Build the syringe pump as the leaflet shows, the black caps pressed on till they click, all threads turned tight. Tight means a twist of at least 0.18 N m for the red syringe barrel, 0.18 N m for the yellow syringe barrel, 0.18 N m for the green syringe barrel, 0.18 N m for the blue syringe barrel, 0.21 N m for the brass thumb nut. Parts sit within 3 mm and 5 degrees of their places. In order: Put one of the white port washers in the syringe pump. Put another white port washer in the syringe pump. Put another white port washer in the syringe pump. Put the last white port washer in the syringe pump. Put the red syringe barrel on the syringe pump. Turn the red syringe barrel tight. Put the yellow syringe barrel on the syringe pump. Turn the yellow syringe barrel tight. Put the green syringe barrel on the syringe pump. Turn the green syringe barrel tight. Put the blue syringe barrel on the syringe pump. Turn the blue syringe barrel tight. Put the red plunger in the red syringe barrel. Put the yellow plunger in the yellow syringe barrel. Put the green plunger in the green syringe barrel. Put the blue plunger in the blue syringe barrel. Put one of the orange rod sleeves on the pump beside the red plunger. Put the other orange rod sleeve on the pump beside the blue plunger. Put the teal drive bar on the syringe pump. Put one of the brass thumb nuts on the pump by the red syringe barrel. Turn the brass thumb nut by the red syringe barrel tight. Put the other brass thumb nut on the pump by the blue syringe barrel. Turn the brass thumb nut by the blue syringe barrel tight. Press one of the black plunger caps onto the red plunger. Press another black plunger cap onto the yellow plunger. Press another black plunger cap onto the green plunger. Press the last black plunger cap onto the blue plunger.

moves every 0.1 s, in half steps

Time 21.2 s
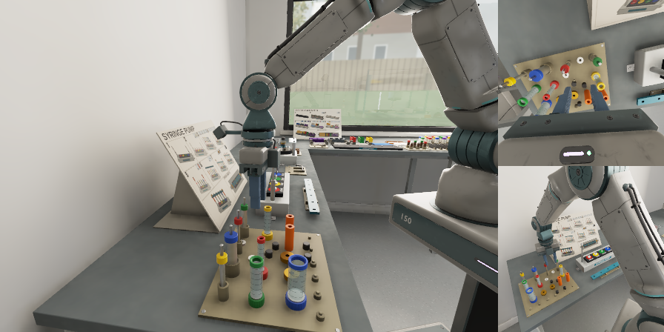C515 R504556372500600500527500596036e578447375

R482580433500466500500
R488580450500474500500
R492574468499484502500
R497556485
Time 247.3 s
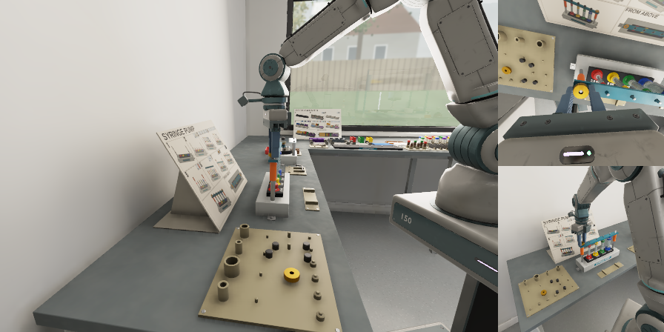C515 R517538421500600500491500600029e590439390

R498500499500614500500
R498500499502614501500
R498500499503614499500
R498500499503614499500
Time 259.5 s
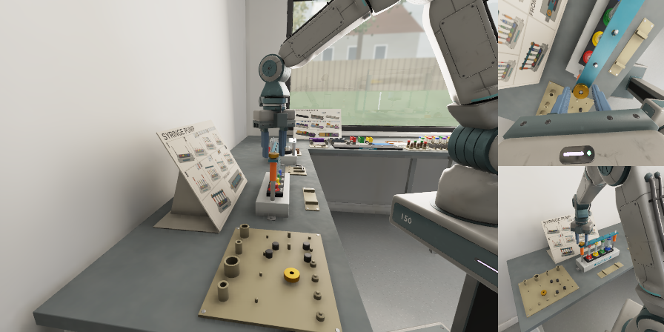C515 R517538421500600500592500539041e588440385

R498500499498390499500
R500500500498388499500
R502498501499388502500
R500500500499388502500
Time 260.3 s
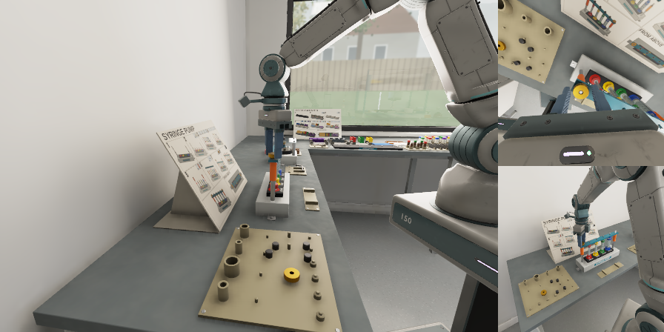C515 R517538421500600500452500588041e591439393

R498500499498388499500
R500500500499388502500
R503500499499388502500
R503500499500388500500
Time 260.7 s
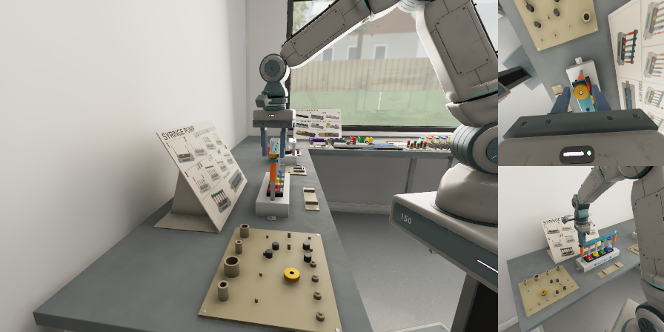C515 R517538421500600500404500528041e592439397

R500500500500388500500
R498500499498390499500
R500500500498390499500
R500500500499388502500
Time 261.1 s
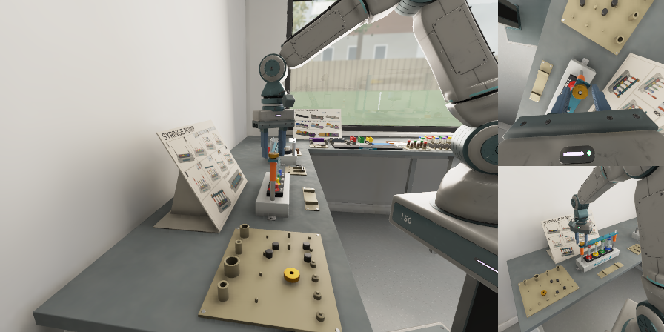C515 R517538421500600500412500452041e593439400

R502500501499388502500
R500500500500396500500e503502511
R499500502500432500500
R498500499
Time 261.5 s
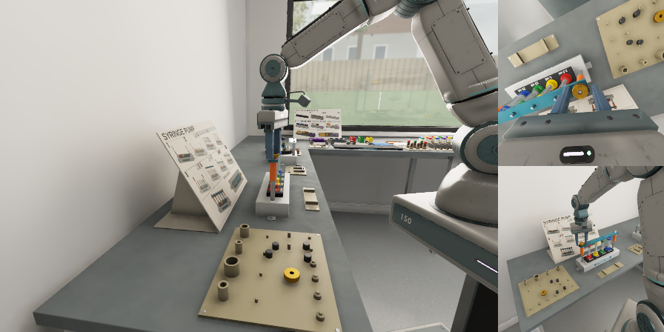C515 R517538421500600500455500411041e594440403

hold
R500500500500500500460
hold
hold
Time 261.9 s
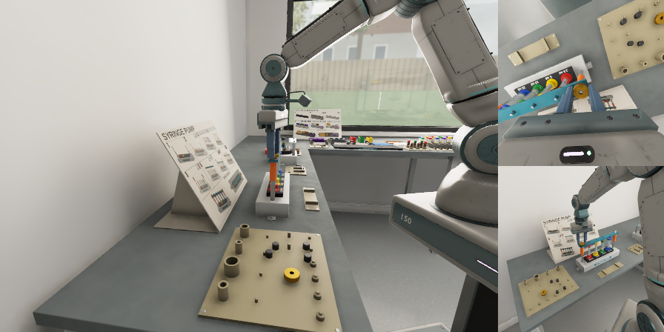C515 R517538421500600500455500411028e594440403

hold
R499500497498508499500
R501500498500544500500
R501500498500586500500
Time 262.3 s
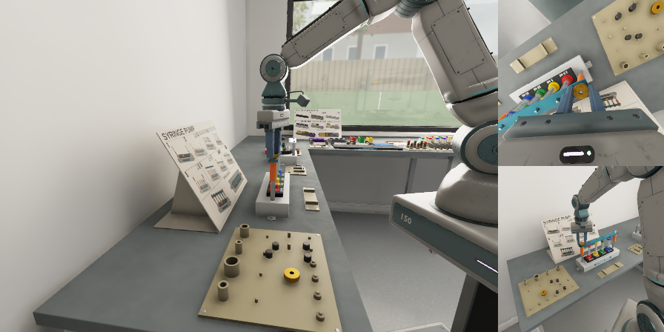C515 R517538421500600500445500416028e594440403

R501500498500608500500
R499500497500614500500
R499500497500614500500
R499500497501614498500
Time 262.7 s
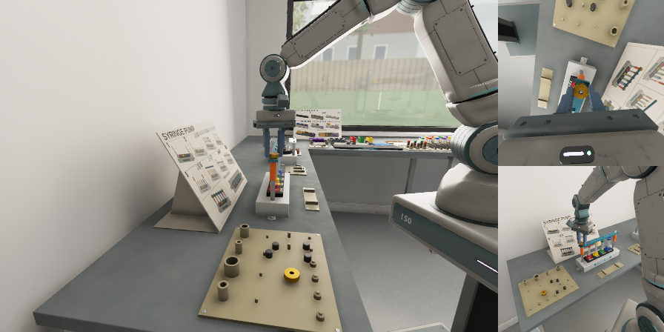C515 R517538421500600499402500479028e593439399

R499500497501614498500
R498500499501614498500
R498500499501612498500
R498500499501612498500
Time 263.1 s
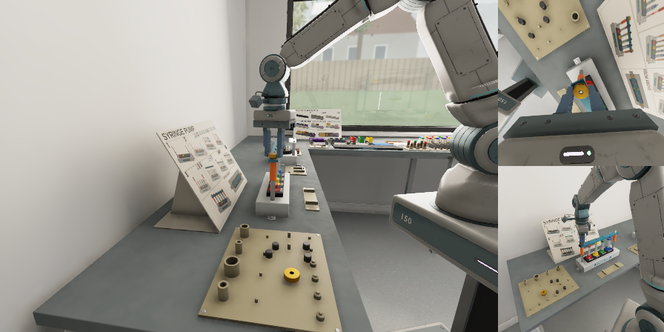C515 R517538421500600500422500563028e592439395

R498500499501614498500
R498500499501614498500
R498500499501614498500
R498500499502614501500
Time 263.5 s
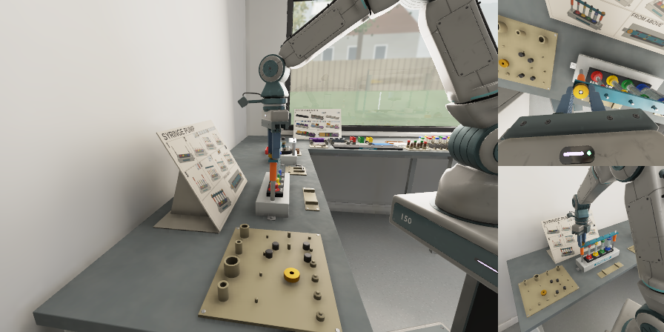C515 R517538421500600499491501600028e590440392

R498500499502614501500
R498500499503612499500
R498500499501612498500
R497500501501614498500
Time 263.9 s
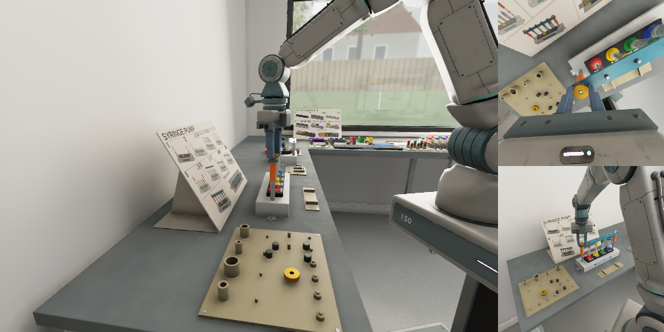C515 R517538421500600499565501576028e589440388

R497500501503614499500
R497500501503614499500
R497500501503614499500
R499500502503614499500e485506469
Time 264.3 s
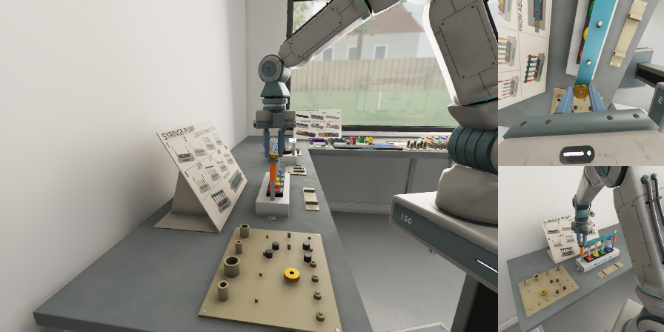C515 R517538421500600499600500506028e587441383

R499500502501612498500
R499500502501612498500
R499500502501614498500
R499500502501614498500
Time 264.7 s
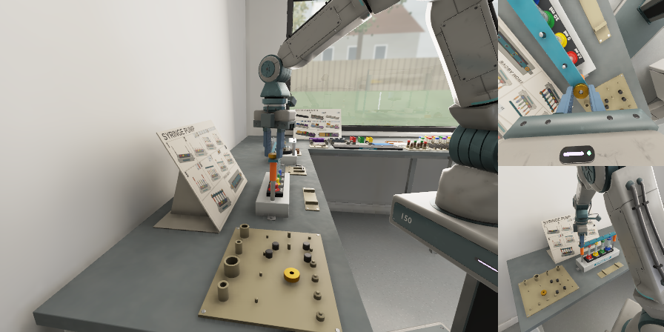C515 R517538421499600500580500440028e585442377

R499500502501612498500
R499500502501612498500
R499500502501614498500
R499500502501610498500
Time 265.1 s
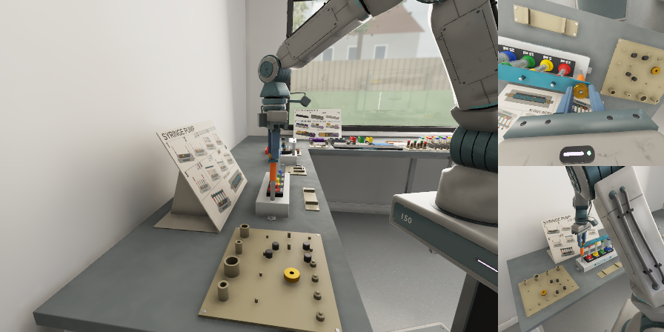C515 R517538421500600500504500400028e581445371

R499500502501592498500
R502500501500570500500
R502500501500544500500
R500500500500526500500
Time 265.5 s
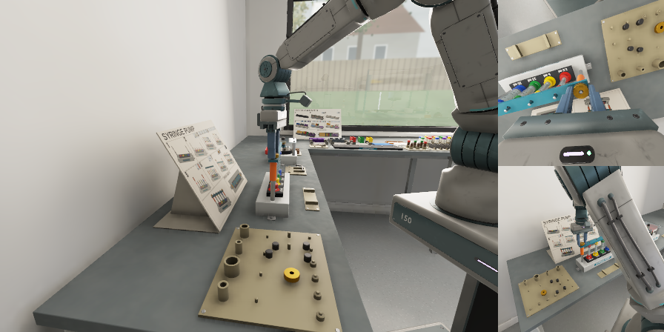C515 R517538421500600499462499407029e579447367

R500500500
hold
hold
R500500500500508500500
R500500500500514500500
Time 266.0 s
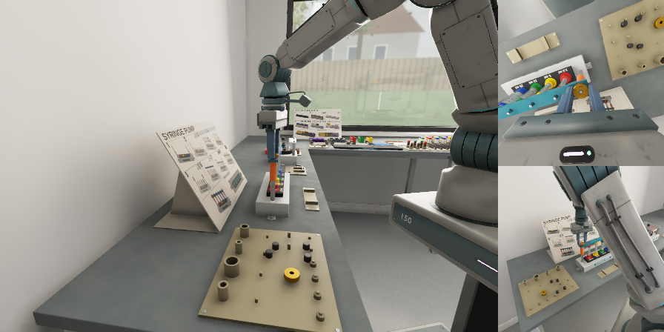C515 R517538421500600500458500409028e579447367

R500500500500514500500
hold
hold
R500500500500502500519
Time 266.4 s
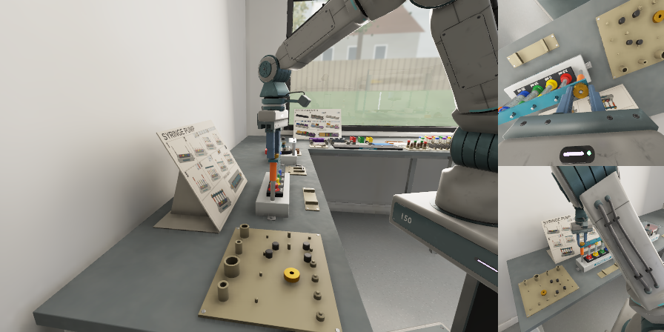C515 R517538421500600500454500411028e579448366

hold
hold
hold
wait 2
R500486500
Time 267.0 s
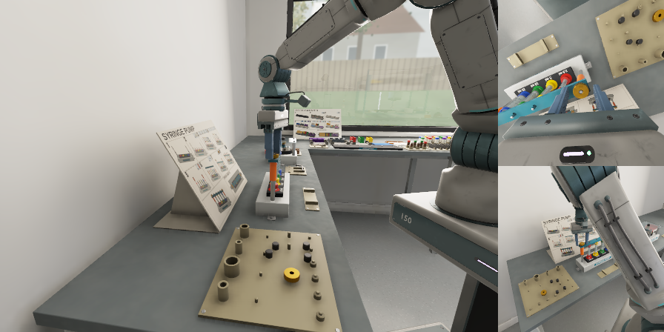C515 R517538421500600500453500412047e579448366

R501474498500496500500
R501462485500480500500
R502460471500460500500
R502472451500434500500
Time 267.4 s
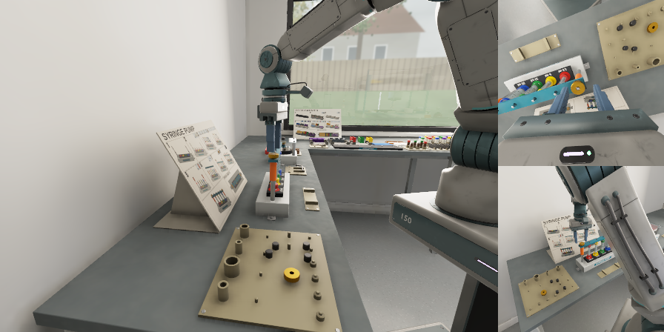C515 R517532418500600500466500406047e583445366

R503488436500412500500
R502498426500398500500
R501500423500394500500
R502500424498394499500
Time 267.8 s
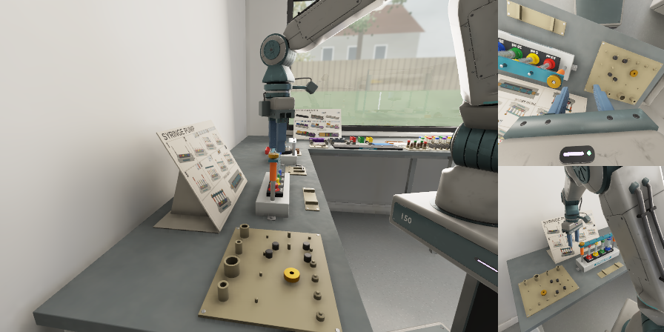C515 R518530404500600500532500405047e591440367

R502500424498394499500
R502502424497394501500
R501508423499394502500
R501526423500394500500
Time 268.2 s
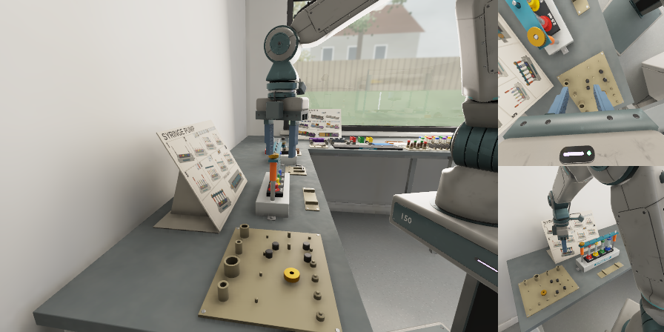C515 R518531388499600500588500453047e597437368

R502546424500394500500
R502568426498396499500
R502580428498400499500
R501586430498404499500
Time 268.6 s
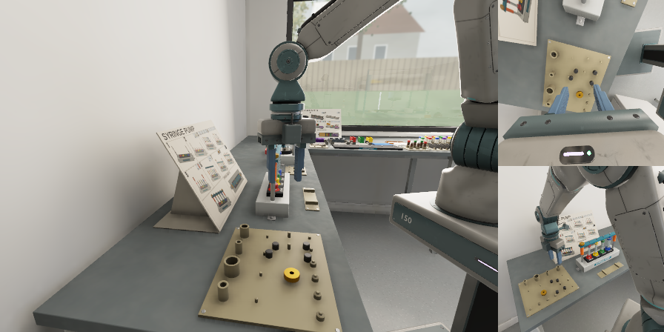C515 R518543373500600500597500524047e593439365

R502588433498406499500
R502588433499406502500
R502586433499408502500
R501580435497410501500
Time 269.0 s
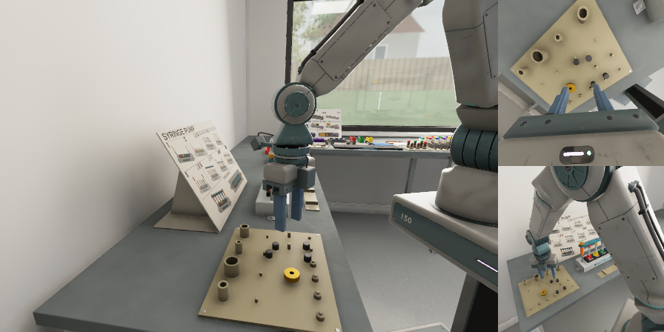C515 R519562359500600500561500579047e585444362

R500572441498416499500
R501552455500438500500
R502532471500460500500
R500512487499482502500
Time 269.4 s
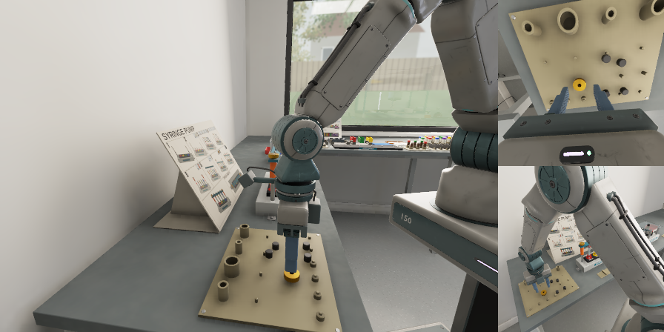C515 R519573349500600500520500598047e578450360

R499504497
R500500500500500500500
hold
hold
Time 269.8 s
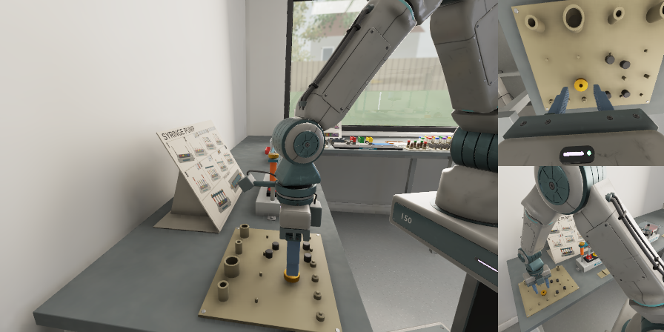C515 R519574348500600500517500599047e578450360

hold
hold
R500516500
R501532498
R501538498
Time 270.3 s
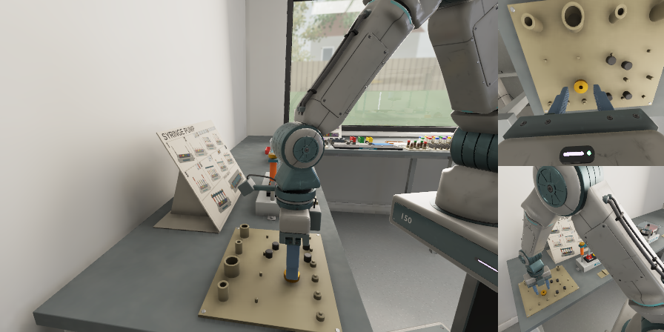C515 R519576348500600500517500599047e576451359

R503530499
R502516501
hold
hold
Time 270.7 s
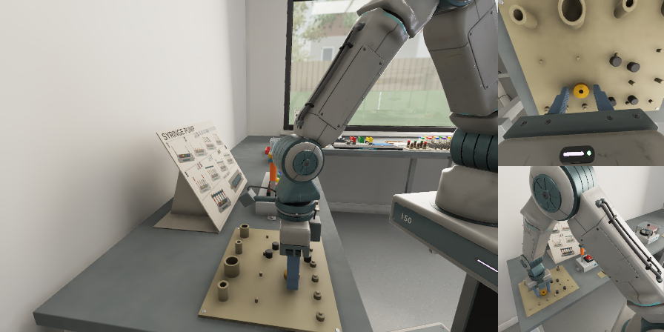C515 R519581348500600500517500599047e574453358

R500500500500500500460
R500500500500500500460
R500500500500500500460
R500500500500500500490
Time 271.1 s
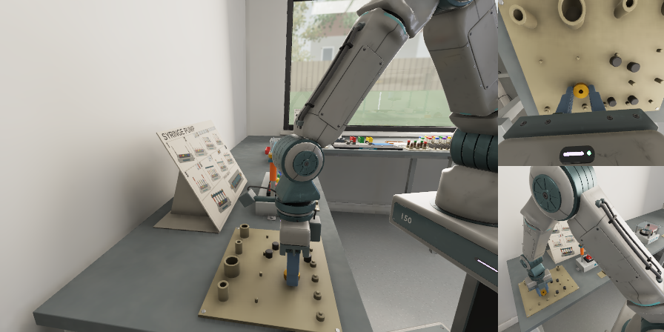C515 R519581348500600500517500599029e574453358

R500500500500500500490
R500500500500500500490
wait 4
R500486513500492500500
R502470530500484500500
R504446555500474500500
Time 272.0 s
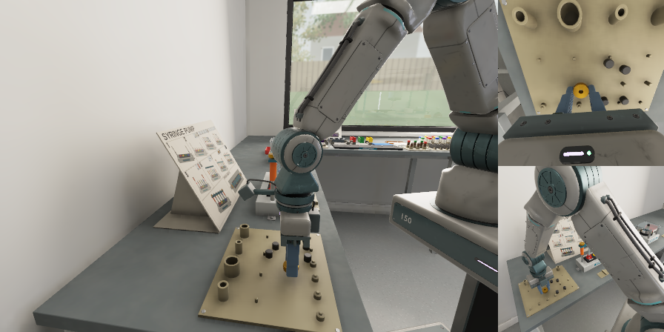C515 R519577352500600500510500600029e575452361

R505428571498464499500
R506418581498460499500
R505416583500458500500
R506418581500458500500
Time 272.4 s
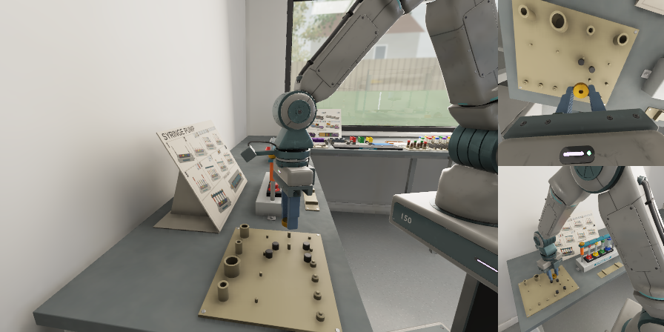C515 R521560368500600500481500598029e584443373

R506418581500458500500
R505420583500458500500
R505420583500458500500
R505420583500458500500
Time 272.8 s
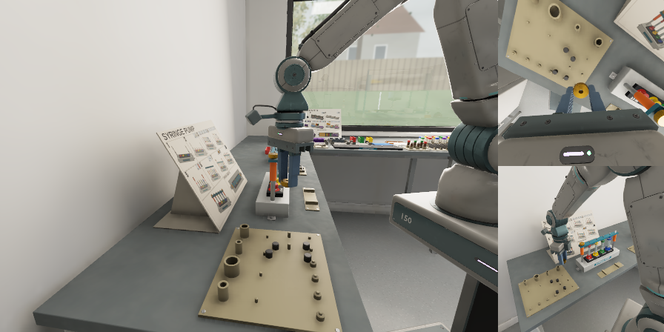C515 R522544385499600499453500588029e594437382

R507420583500458500500
R507428588501454498500
R507440597501450498500
R506462606500446500500
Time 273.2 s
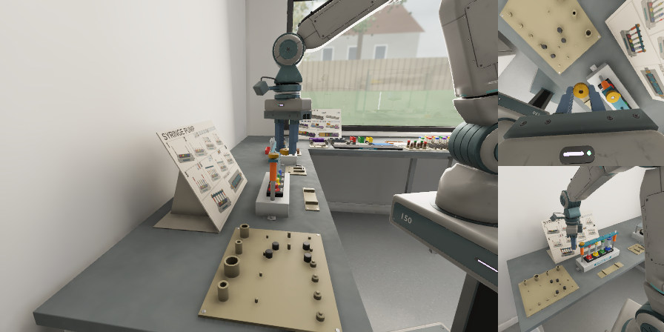C515 R523530404500600500427500568029e601434388

R506482610499444502500
R507496613500442500500
R506500615500442500500
R508500616500440500500
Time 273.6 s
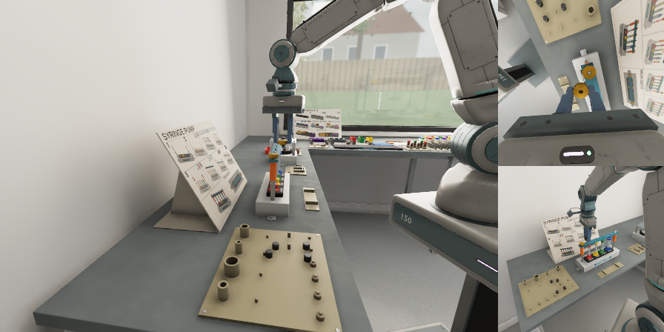C515 R525529428500600499406500534029e600435395

R510500617500440500500
R508500616500440500500
R508500616500440500500
R509500614499440502500
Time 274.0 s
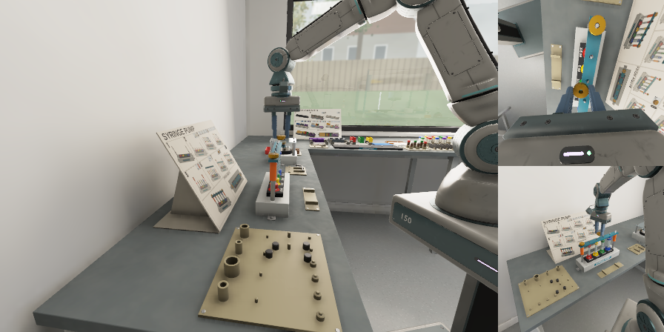C515 R526529449501600499400501497029e596439406

R509500614499440502500
R508500616500440500500
R508500616502442501500e483536561
R507502609501444503500e484538559
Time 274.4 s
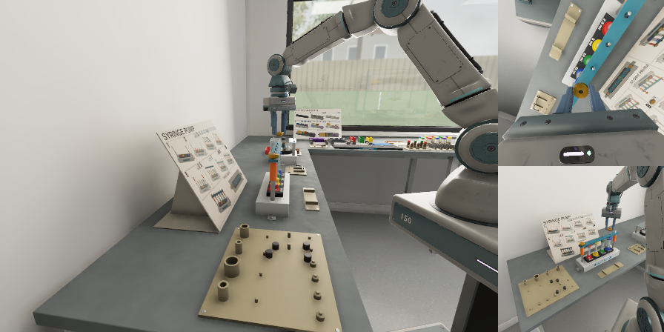C515 R528529475500600500412500452029e593445419

R507502597499450502500e490538561
R504508573500462500500e503534561
R502514547500476500500e518526555
R501510519502488501500e518514535
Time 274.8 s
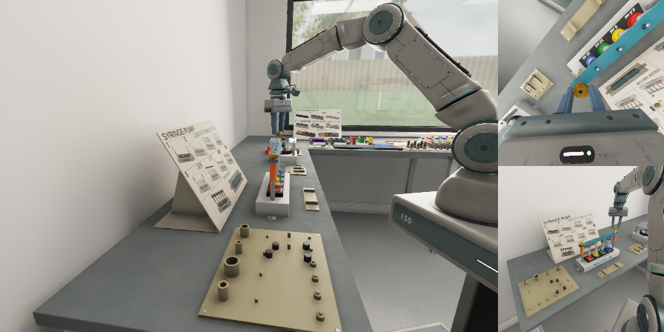C515 R529531489500600499426500433029e593453431

hold
hold
hold
R504508502
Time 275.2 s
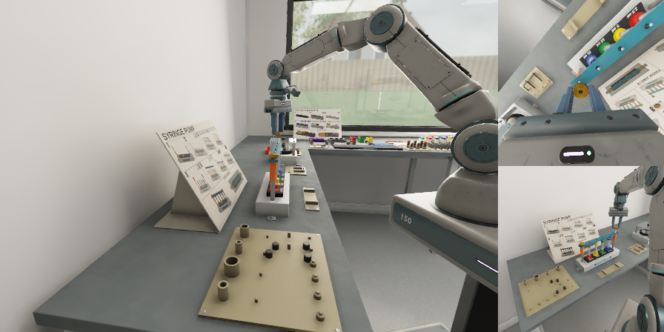C515 R529531489500600500427500432029e594453433

R503516504
R503520504
R502516501e503506511
R501514498e507504513
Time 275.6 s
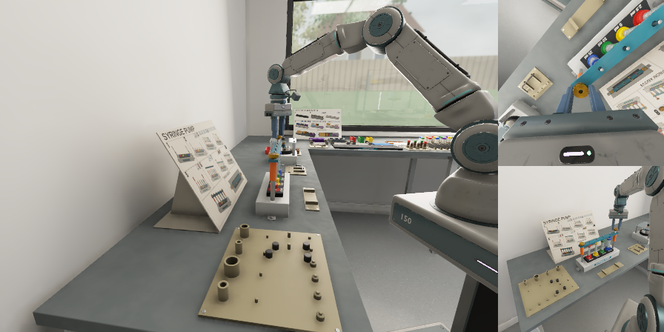C515 R529535489500600500427500432029e594454434

R500512500e507504513
R500512500
R500512500
hold
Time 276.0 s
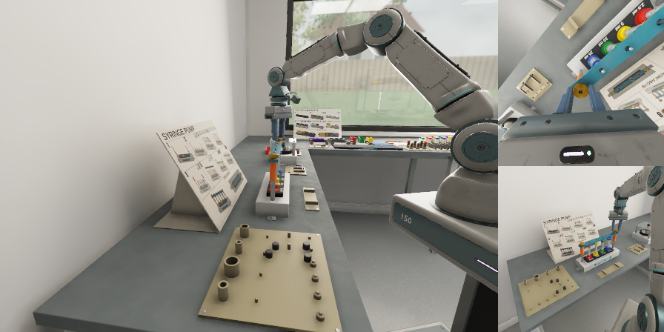C515 R529537489500600500426500432029e595454435

hold
R500504500500544500500
R500504500500590500500
R500504500501614498500
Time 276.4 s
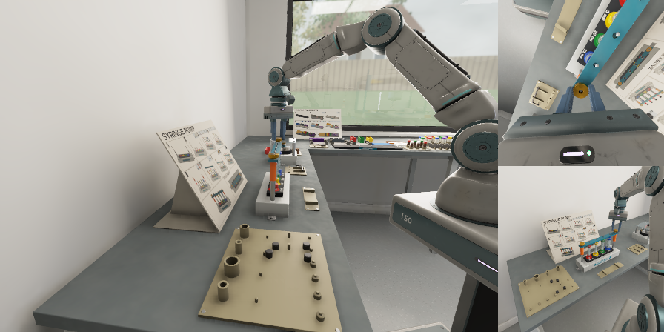C515 R529537489500600500406500465029e594454434

R500504500501614498500
R498504499501614498500
R498504499501616498500
R498504499501616498500
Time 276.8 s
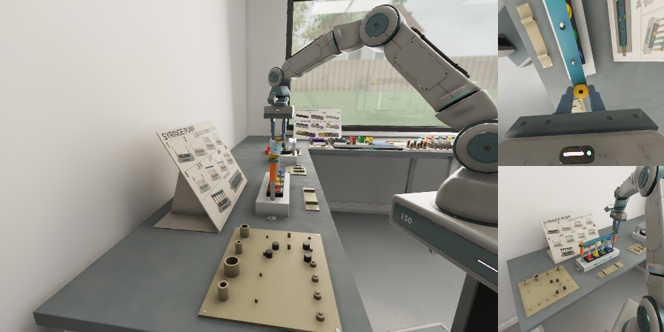C515 R530537489500600500410500543029e590454430

R497504501501616498500
R497504501501616498500
R497504501500616500500
R497504501500614500500
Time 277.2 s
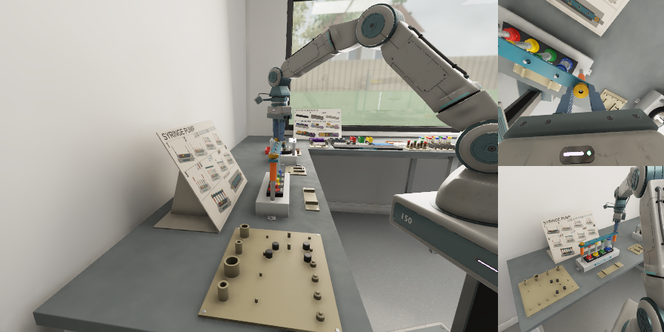C515 R530537489500600500459500591029e586454427

R497504501500614500500
R496504503501616498500
R496504503501616498500
R496504503501616498500
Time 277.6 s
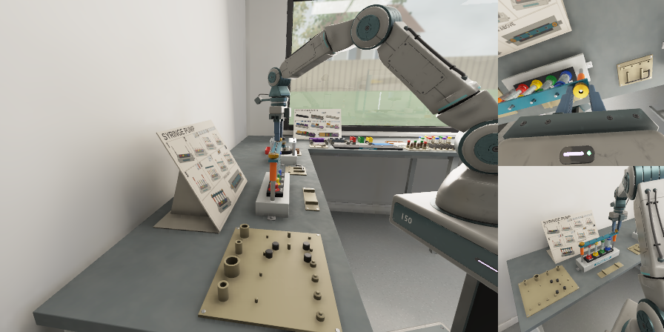C515 R530537489500600499546500589029e582454423

R496504503502616501500
R496504503503616499500
R497504505503614499500
R497504505501614498500
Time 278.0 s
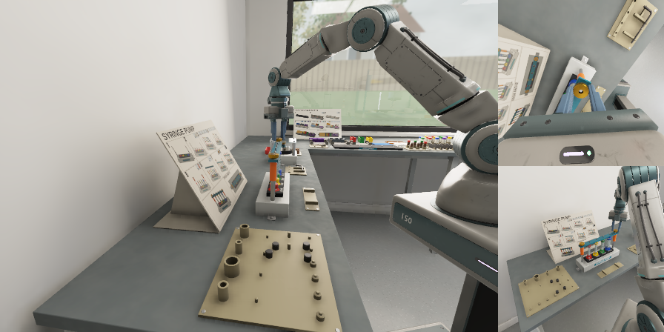C515 R530537489500600499596500529029e578456420

R497504505501616498500
R497504505503616499500
R497504505504616497500
R497504505502616496500
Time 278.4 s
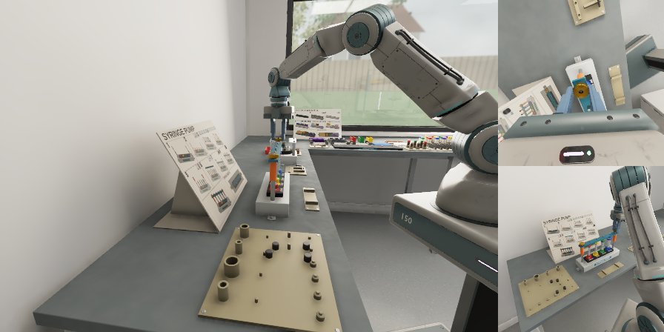C515 R529537489500600499587500451029e574458416

R497504505501616498500
R499504506501616498500
R500504504503616499500
R500504504501616498500
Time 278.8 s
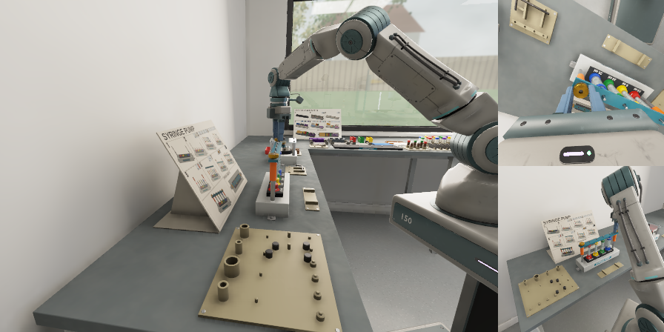C515 R529537489500600499525499403029e570460413

R500504504501616498500
R500504504501616498500e469526481
R500502504501614498500
R500502504502614496500
